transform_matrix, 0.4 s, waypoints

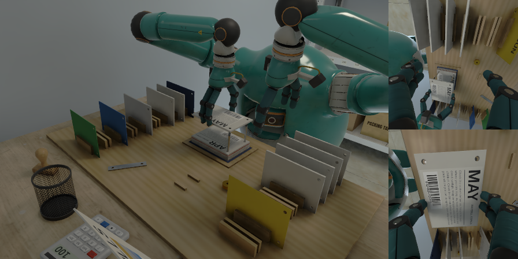R 328 -36 122, 1 0 -100, 100 1 1, 99, tips 0 -59 146, 12 58 147, -12 58 147. L 386 173 214, -18 -13 -98, 98 5 -18, 116, tips 0 67 145, 12 -66 147, -12 -66 146. Base. Camera 962 488 512, -62 -62 -48, -71 70 2
right matrix: -0.006 1.000 0.013 0.328 1.000 0.006 -0.002 -0.036 -0.002 0.013 -1.000 0.122; gripper: 0.099; thumb: 0.000 -0.059 0.146; index: 0.012 0.058 0.147; middle: -0.012 0.058 0.147
left matrix: -0.070 0.982 -0.175 0.386 0.990 0.047 -0.131 0.173 -0.120 -0.183 -0.976 0.214; gripper: 0.116; thumb: 0.000 0.067 0.145; index: 0.012 -0.066 0.147; middle: -0.012 -0.066 0.146
base: 0.000 0.000 0.000

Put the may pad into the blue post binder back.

right matrix: -0.006 1.000 0.013 0.329 1.000 0.006 0.000 -0.037 0.000 0.013 -1.000 0.117; gripper: 0.084; thumb: 0.000 -0.037 0.147; index: 0.012 0.041 0.148; middle: -0.012 0.041 0.148
left matrix: -0.070 0.982 -0.175 0.386 0.990 0.047 -0.130 0.173 -0.120 -0.182 -0.976 0.214; thumb: 0.000 0.066 0.146; index: 0.012 -0.066 0.146; middle: -0.012 -0.066 0.147
